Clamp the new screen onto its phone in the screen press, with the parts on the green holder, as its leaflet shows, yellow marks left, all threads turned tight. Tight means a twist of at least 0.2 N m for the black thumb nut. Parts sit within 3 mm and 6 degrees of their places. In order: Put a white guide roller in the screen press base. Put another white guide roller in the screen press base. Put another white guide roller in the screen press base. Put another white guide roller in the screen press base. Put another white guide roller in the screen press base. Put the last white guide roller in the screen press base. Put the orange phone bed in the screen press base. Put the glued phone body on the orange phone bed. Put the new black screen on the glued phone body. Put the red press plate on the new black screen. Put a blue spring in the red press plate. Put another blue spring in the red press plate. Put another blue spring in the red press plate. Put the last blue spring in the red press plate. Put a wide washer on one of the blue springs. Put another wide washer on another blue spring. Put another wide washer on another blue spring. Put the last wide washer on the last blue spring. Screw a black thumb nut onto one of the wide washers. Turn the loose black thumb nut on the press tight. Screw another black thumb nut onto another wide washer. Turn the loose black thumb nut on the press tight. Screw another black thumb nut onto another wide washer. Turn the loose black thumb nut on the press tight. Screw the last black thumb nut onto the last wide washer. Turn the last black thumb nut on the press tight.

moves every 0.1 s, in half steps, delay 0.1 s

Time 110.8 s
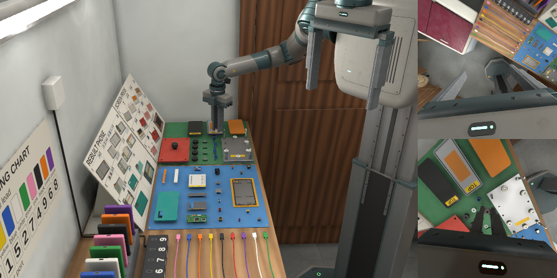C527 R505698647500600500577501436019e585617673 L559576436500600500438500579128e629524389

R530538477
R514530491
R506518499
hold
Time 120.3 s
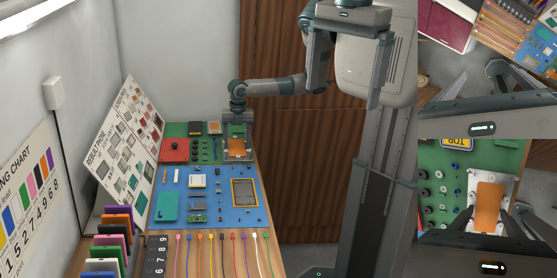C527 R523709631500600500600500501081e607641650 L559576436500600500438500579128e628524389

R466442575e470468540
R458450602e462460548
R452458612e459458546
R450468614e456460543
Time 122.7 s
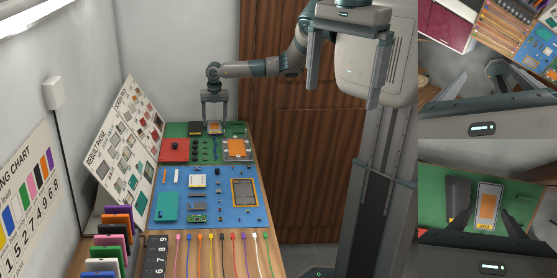C527 R500708684500600500600500503084e583627666 L559576436500600500438500579128e629524389

R502510500
hold
hold
R502498500500500500460
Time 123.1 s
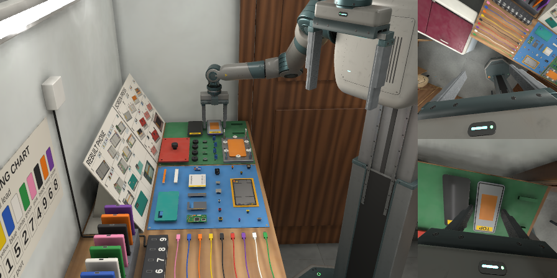C527 R500711684500600500600500503084e582628665 L559576436500600500438500579128e629524389

R502498500500500500460
R502498500500500500460
R502498500498500500490
R502498500498500500490
R502498500500500500490
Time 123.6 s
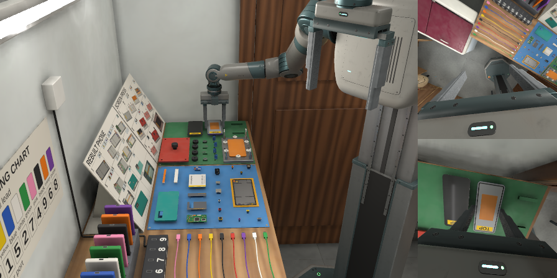C527 R500710684500600500600500503072e582628665 L559576436500600500438500579128e629524389

hold
hold
hold
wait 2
R504478501
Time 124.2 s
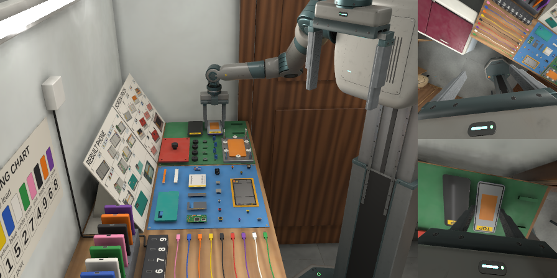C527 R500711684500600500600500503072e582628665 L559576436500600500438500579128e629524389

R504454499e506488509
R506420492e514480515
R512402479e519476518
R524406452500502500500e532480513
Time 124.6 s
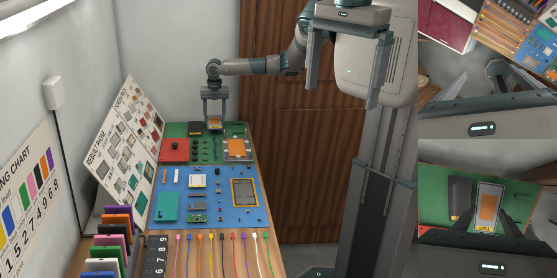C527 R501702684500600500600500503072e583626666 L559576436500600500438500579128e629524389

R537424426e538492504
R546446405e544506494
R550462396e542514486
R551476390e539520483
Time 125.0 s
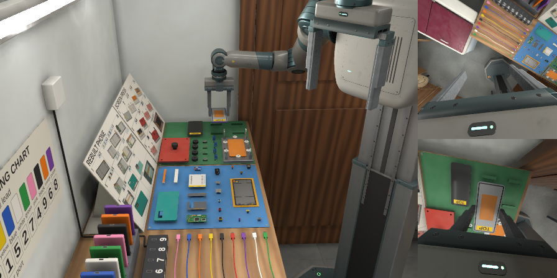C527 R506689670499600501600501503072e591624667 L559576436500600500438500579128e629524389

R551486390e536524477
R552492388e532528476
R552496388e529530473
R553504390498502498500e526532469
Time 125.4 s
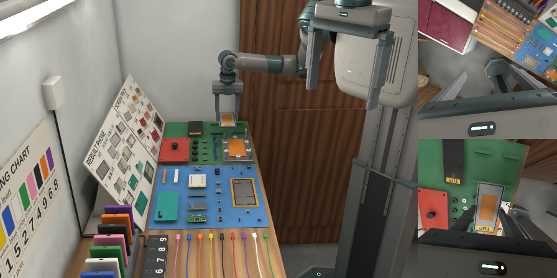C527 R515686651499600501600501503072e598628664 L559576436500600500438500579128e628524389

R550516394e520518481
R539544417e517506492
R526570445
R515580474
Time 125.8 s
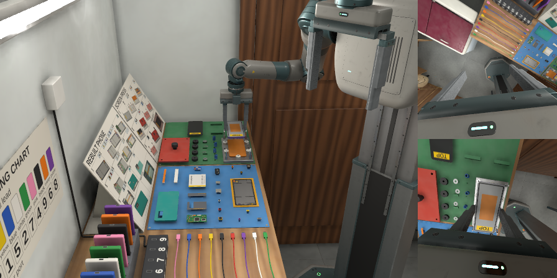C527 R522691634500600501600500502072e602632660 L559576436500600500438500579128e628524389

R508572490
R503550497
R502532500
R500514500
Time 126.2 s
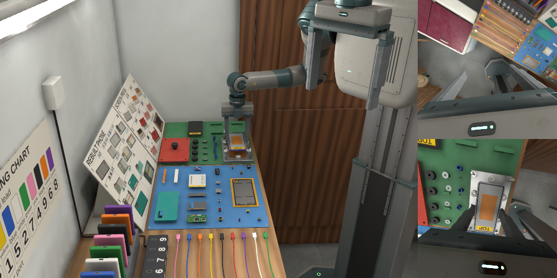C527 R523704631500600500600500502072e604635657 L559576436500600500438500579128e628524389

R502504500
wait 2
R504502499
R504508499
R504512499
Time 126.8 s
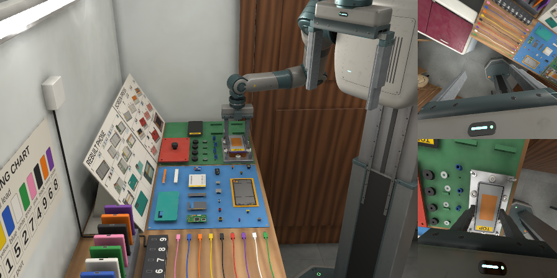C527 R523705631500600500600500502072e604635657 L559576436500600500438500579128e628524389

R502514502
R502512502
R502510502
Re504508491
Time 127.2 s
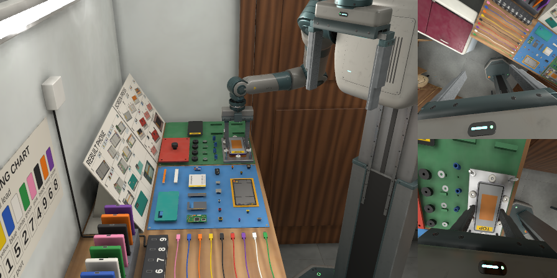C527 R523708631500600500600500502072e604636656 L559576436500600500438500579128e628524389

R502502500
hold
R502498500498500500500
hold
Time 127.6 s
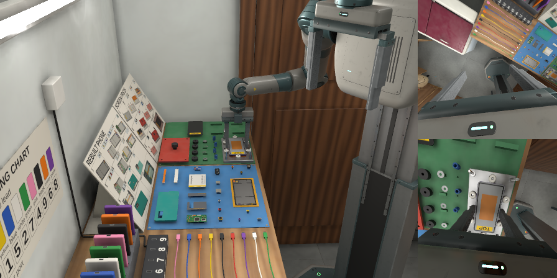C527 R523709631500600500600500502072e605637655 L559576436500600500438500579128e628524389

hold
R502500500500500500510
hold
hold
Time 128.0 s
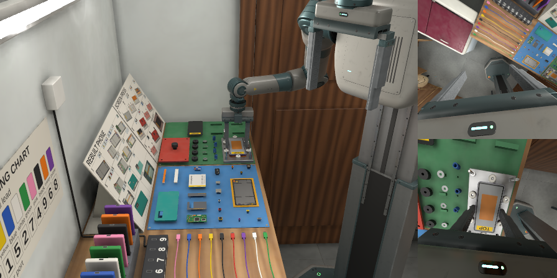C527 R523709631500600500600500502080e605637655 L559576436500600500438500579128e628524389

hold
R502494502
R500476502
R495454507500500500503
R475438532
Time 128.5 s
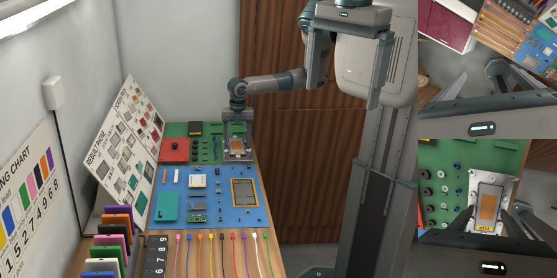C527 R523708631500600500600500502082e605636655 L559576436500600500438500579128e628524389

R450436561e453470537
R428446582e437470539
R418458590e430470534
R415470595e427470531
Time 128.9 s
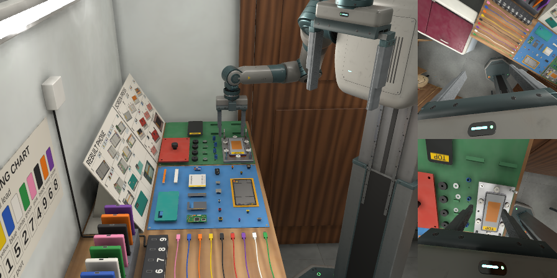C527 R516697640500600500600500502085e598631661 L559576436500600500438500579128e629524389

R414478598e426472525
R415486597
R415492597
R416500599e419474512
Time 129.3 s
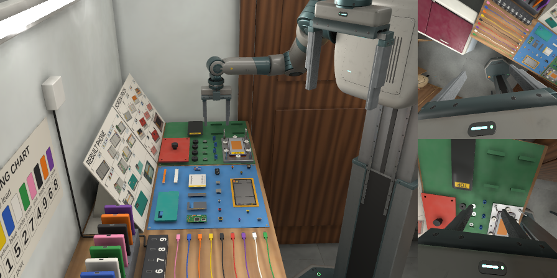C527 R500693658500600499600500502085e585626667 L559576436500600500438500579128e629524389

R415508597e415478505
R418520592e414482499
R427532584e416486492
R447544563
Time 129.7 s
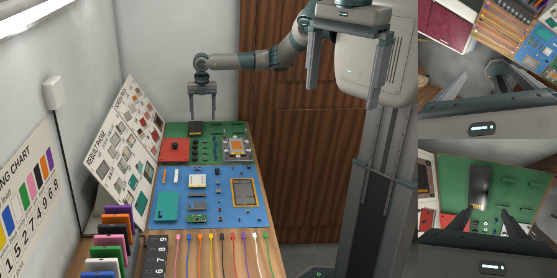C527 R485695675500600499600500502085e569621668 L559576436500600500438500579128e629524389

R469550542
R486544522
R496532509
R502518502
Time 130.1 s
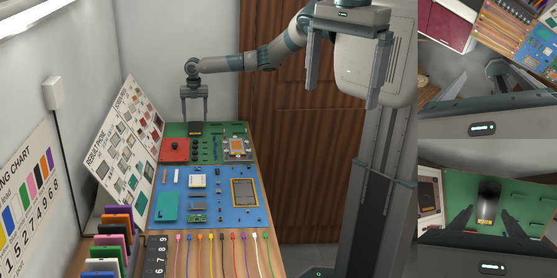C527 R477703684501600499600499502085e559621666 L559576436500600500438500579128e629524389

hold
hold
hold
R504510499
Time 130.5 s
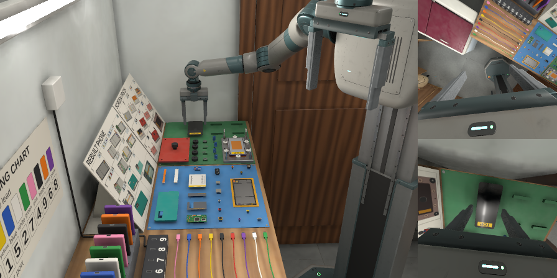C527 R477706685500600500600500502085e558622666 L559576436500600500438500579128e629524389

R506520499
R506526499
R504522499
R502514500
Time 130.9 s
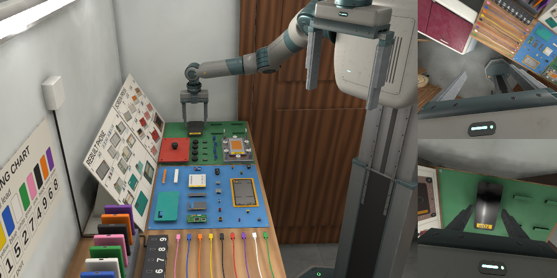C527 R477709684500600500600500502085e558623665 L559576436500600500438500579128e629524389

R502508500
hold
hold
hold
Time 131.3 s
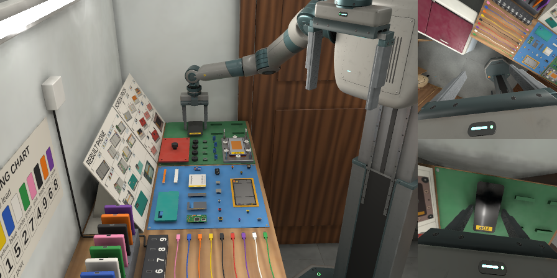C527 R477712684500600500600500502085e558624664 L559576436500600500438500579128e629524389

R502496500500500500460
R502496500500500500460
R502496500500500500460
R502496500500500502490
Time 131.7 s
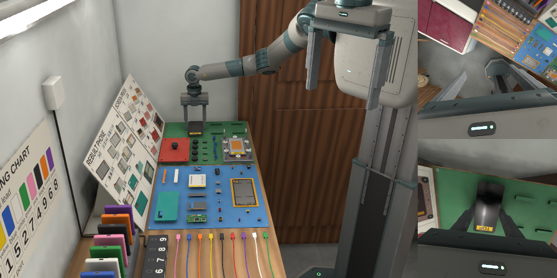C527 R477711684500600500600500502071e558624664 L559576436500600500438500579128e629524389

R502496500500500502490
R504498499500500500490
hold
R502498500
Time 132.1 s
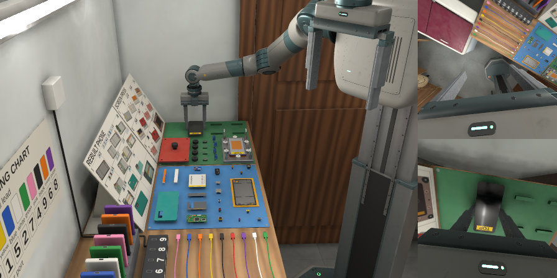C527 R477711684500600500600500502071e558624664 L559576436500600500438500579128e629524389

hold
hold
hold
hold
R504474499e507498503
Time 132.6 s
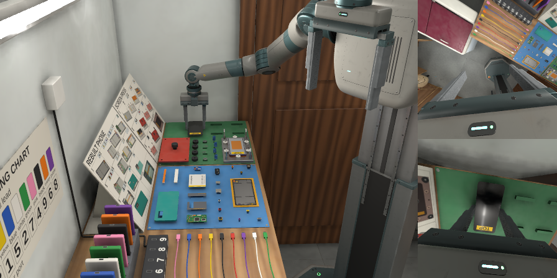C527 R477712684500600500600500502071e558624664 L559576436500600500438500579128e629524389

R507450496e515490511
R514418489e528480522
R525400476e537474528
R540396458e551476527
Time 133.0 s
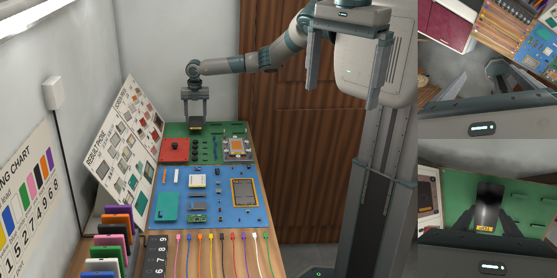C527 R478702683500600500600500502071e561622666 L559576436500600500438500579128e629524389

R555404442e558484522
R568424427e567496514
R576444417e567506505
R582464412e569514499
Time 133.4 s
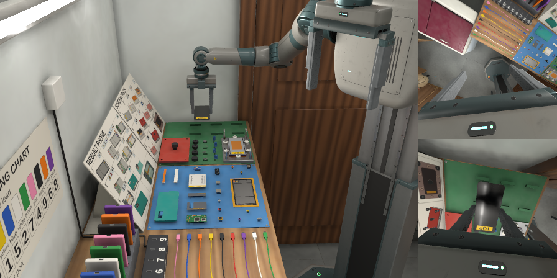C527 R488686673499600501600501502071e572619670 L559576436500600500438500579128e629524389

R585478407e568520493
R587490406e567524487
R587500404e566526483
R587508404e563526480
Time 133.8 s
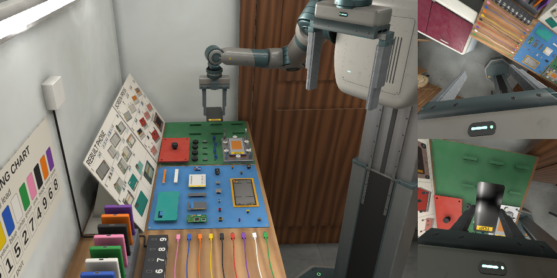C527 R502682656499600501600501502071e585622669 L559576436500600500438500579128e629524389

R587516404e562528476
R583528407e561532472
R577542415e558534466
R563564432e551536464
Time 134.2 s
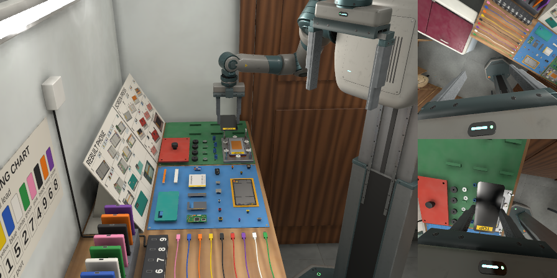C527 R516686640500600501600500502071e596627665 L559576436500600500438500579128e628524389

R542580451e541536464
R525582474e526532469
R512572489
R504552499
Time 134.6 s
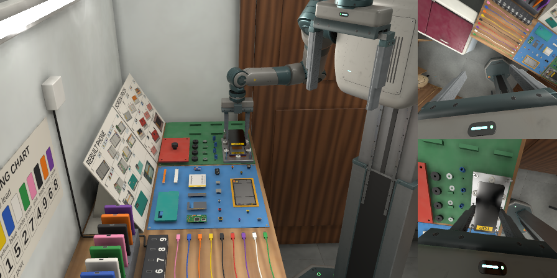C527 R523700631500600500600500502071e604633658 L559576436500600500438500579128e628524389

R502534500
R502516500
R502506500
hold
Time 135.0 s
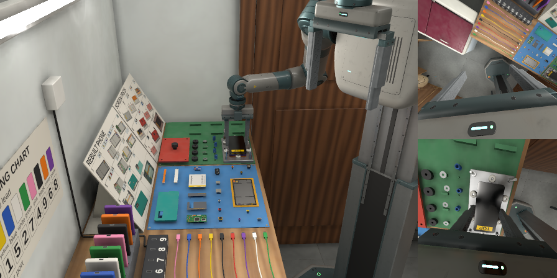C527 R523706631500600500600500502071e604635656 L559576436500600500438500579128e628524389

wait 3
R502500502
R502504502
R504508501
R504508499
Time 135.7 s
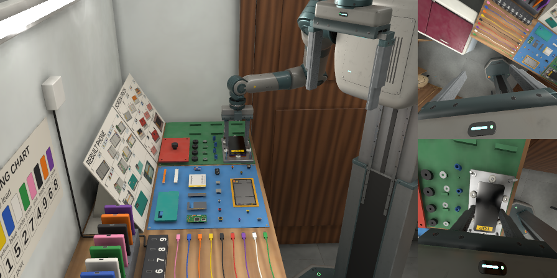C527 R523707631500600500600500502071e604636656 L559576436500600500438500579128e628524389

R502504500
hold
hold
R502500500500500500510
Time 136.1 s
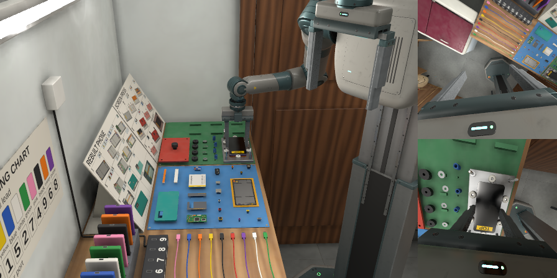C527 R523708631500600500600500502071e605636656 L559576436500600500438500579128e628524389

hold
hold
R502498502
R500486502
R498468500
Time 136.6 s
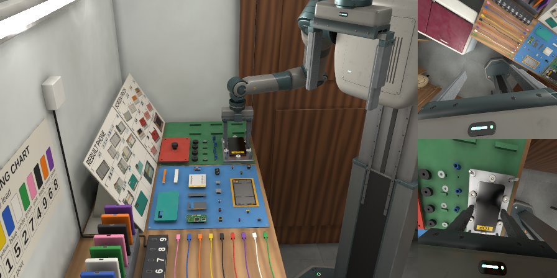C527 R523708631500600500600500502081e604636656 L559576436500600500438500579128e628524389

R475450499e472496511
R440444499
R407448497498500500460
R388454497500500500460e378486524
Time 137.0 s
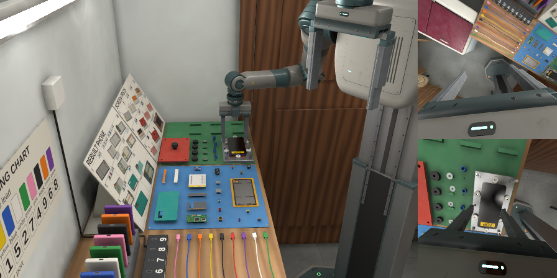C527 R519701631500600500600500502081e600635658 L560576436500600500438500579128e628524389

R383462498500500500467e371470527
R383466498e371470519
R383470498e378478503
R382474496e381486490
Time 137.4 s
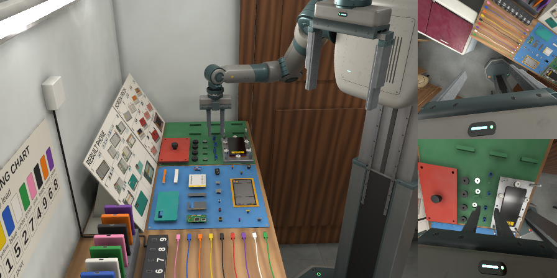C527 R498694631500600500600500502040e577631662 L559576436500600500438500579128e628524389

R380478496e385486483
R380486495e386484477
R382496496e393484471
R388508497e400486465
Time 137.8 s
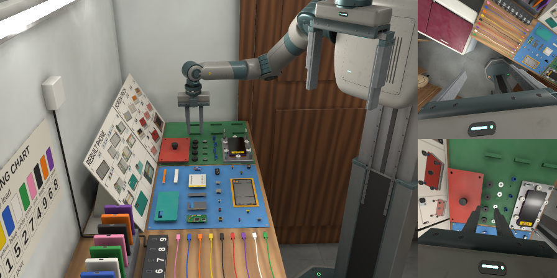C527 R476691631501600500600499502040e556629660 L559576436500600500438500579128e629524389

R409524498
R436538498
R467542499
R487536499
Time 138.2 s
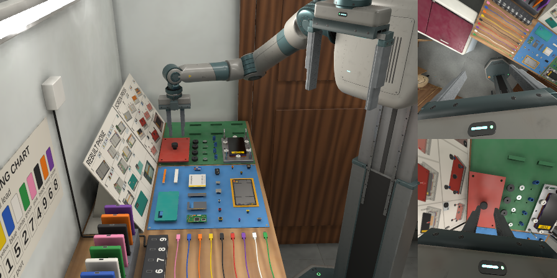C527 R458695631501600500600499501040e540627654 L559576436500600500438500579128e629524389

R500522500
R502510500
hold
hold
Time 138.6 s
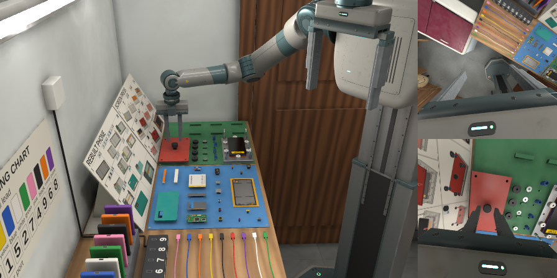C527 R457700631500600500600500502040e539628653 L559576436500600500438500579128e629524389

hold
hold
R504518499
R503538497
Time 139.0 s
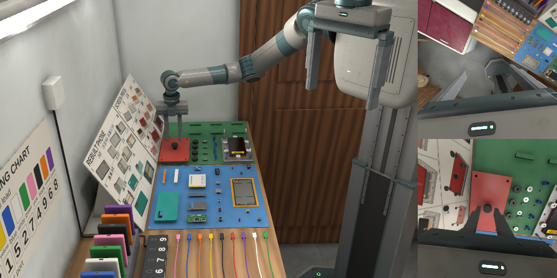C527 R456700631500600500600500502040e539628652 L559576436500600500438500579128e629524389

R505544497e502522481
R504536499
R504520499
hold
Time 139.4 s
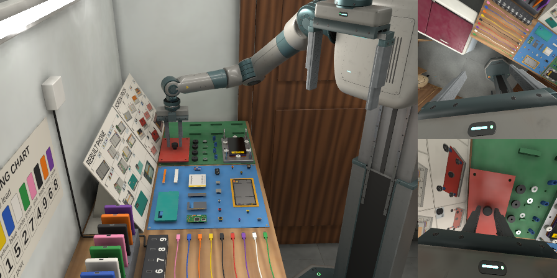C527 R457707630500600500600500502040e539631650 L559576436500600500438500579128e629524389

hold
R502498500500500502460
hold
hold
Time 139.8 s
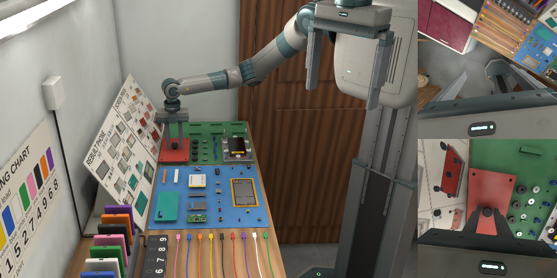C527 R457708630500600500600500502028e539631650 L559576436500600500438500579128e629524389

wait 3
R504476501
R510452500
R537426502e526482533
R572416502e553484543
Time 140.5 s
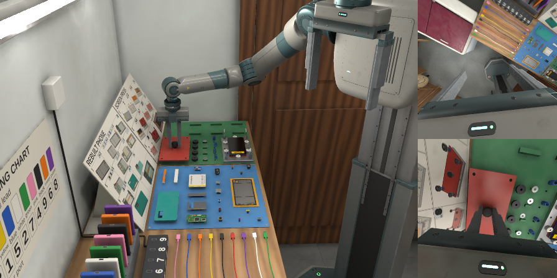C527 R457705630499600500600501502027e540630651 L559576436500600500438500579128e629524389

R603422503e576490546
R617434502e588494544
R624448503e592498536
R624456503e596494536
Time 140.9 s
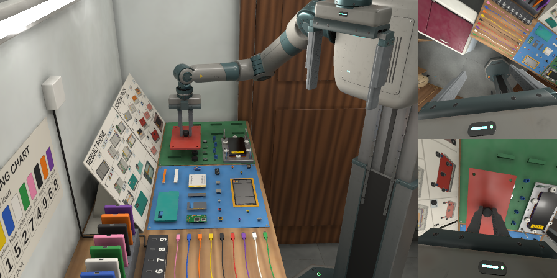C527 R472692631498600500600502502027e553628659 L559576436500600500438500579128e629524389

R626464504e597470546
R628470504e600466545
R632476503
R632484503
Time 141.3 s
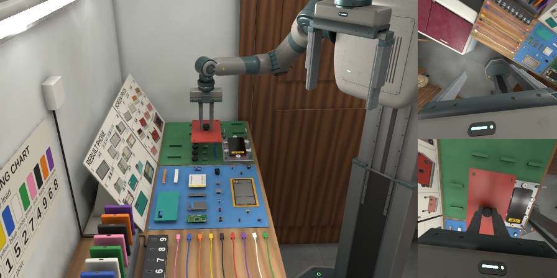C527 R494686631499600500600501502027e572625667 L559576436500600500438500579128e629524389

R628498504
R618514504e614510486
R589530502e593522477
R559542499
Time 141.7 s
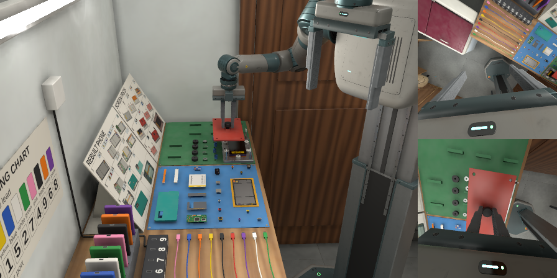C527 R516685631499600500600501502027e593623668 L559576436500600500438500579128e629524389

R531540499
R513530501
R504514501
hold
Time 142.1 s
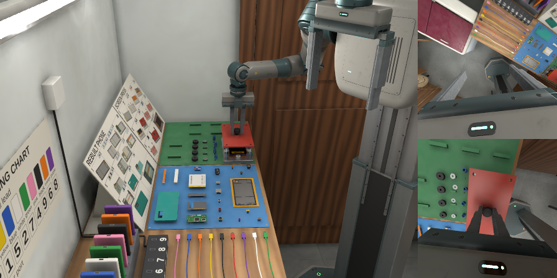C527 R523693631499600500600501502027e602626664 L559576436500600500438500579128e628524389

R504496499
hold
hold
R502498500
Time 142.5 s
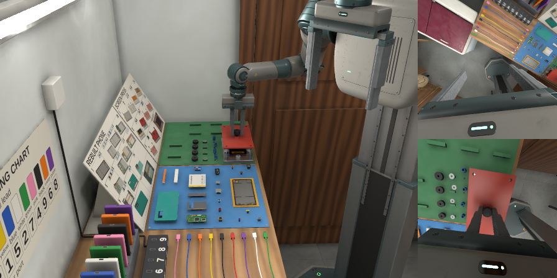C527 R523694631499600500600501502027e602627664 L559576436500600500438500579128e628524389

R502502500
R502508500
R502512502
R502516502
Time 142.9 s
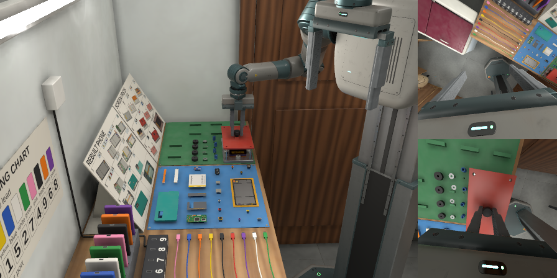C527 R523695631499600500600501502027e602627664 L559576436500600500438500579128e628524389

R502518500
R502518500500500500500
R502514500
hold
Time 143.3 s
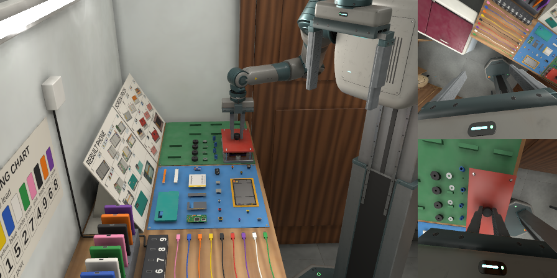C527 R523699631500600500600500502027e602628663 L559576436500600500438500579128e628524389

hold
hold
R504506499
R504514499
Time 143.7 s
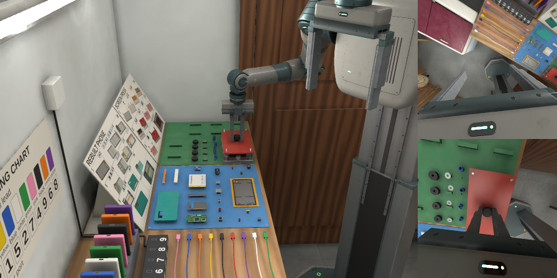C527 R523700631500600500600500502027e602628663 L559576436500600500438500579128e628524389

R502518500
R502514500
R502508500
hold
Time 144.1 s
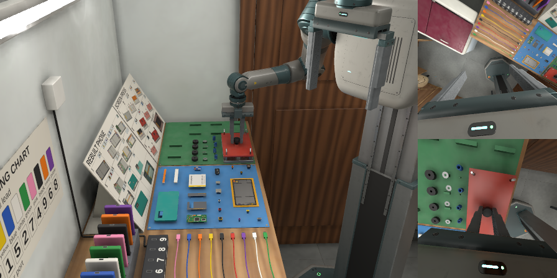C527 R523704631500600500600500502027e603629662 L559576436500600500438500579128e629524389

hold
R502500500500500500510
hold
hold
hold
